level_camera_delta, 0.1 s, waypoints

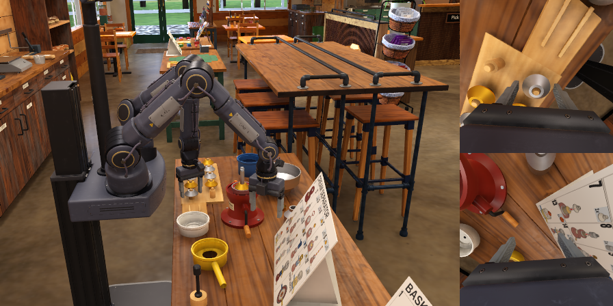R 112 720 1289, 1 100 0, 86 0 -51, 89. L -176 821 1636, 0 100 0, -85 0 -52, 72. Base. Camera 1602, -1 37 93, 100 2 0

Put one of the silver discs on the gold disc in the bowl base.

R500500500 L500500500500499500480 B500499500
